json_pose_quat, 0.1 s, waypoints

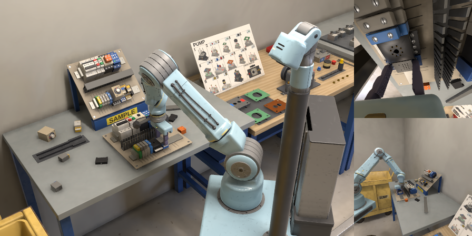R 415 -273 48, 0 1 -100, 72 -70 0, 46. Base. Camera 60 1122 1089, 16 -82 -55, -98 -18 -3
{"arm": {"position": [0.415, -0.273, 0.048], "rotation": [0.002, -0.921, -0.390, -0.003], "gripper": 0.046}, "base": [0.000, 0.000, 0.000]}

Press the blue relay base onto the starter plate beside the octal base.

{"arm": {"position": [0.415, -0.272, 0.050], "rotation": [-0.001, -0.922, -0.388, -0.001]}}
